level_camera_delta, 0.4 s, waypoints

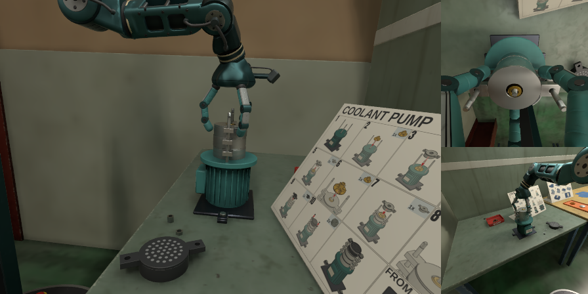R 29 90 595, 1 100 0, -60 1 -80, 84, tips 0 -50 152, 43 25 152, -44 25 152. Base. Camera 287, 1 23 97, 100 -5 0

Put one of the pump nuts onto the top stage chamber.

R500496500500500500507t500497500i503502500m497502500 B501500500
